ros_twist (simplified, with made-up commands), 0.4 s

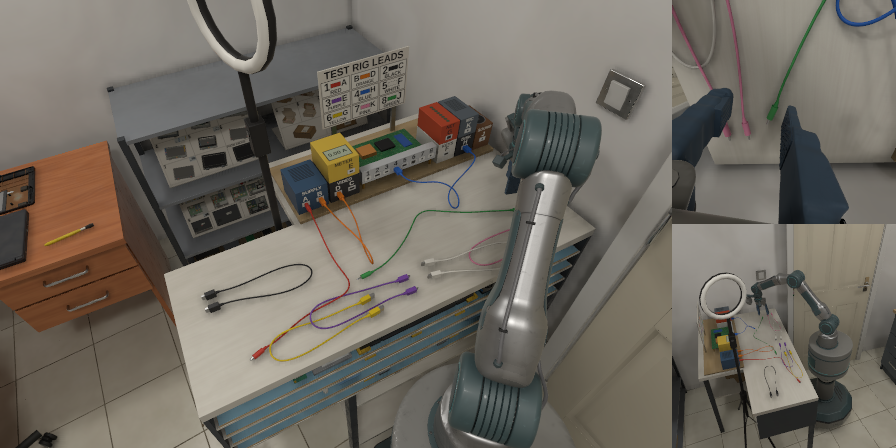R 458 -463 69, -2 -4 -100, 94 -34 -1, 60. Base. Camera -102 306 873, 63 -27 -73, -45 -89 -6

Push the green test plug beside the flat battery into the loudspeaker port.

twist: {linear: {x: -0.010, y: -0.044, z: -0.020}, angular: {x: -0.02, y: -0.02, z: -0.34}}
gripper: {position: 0.060}
cmd_vel: {linear: {x: 0.000, y: 0.000}, angular: {z: 0.000}}
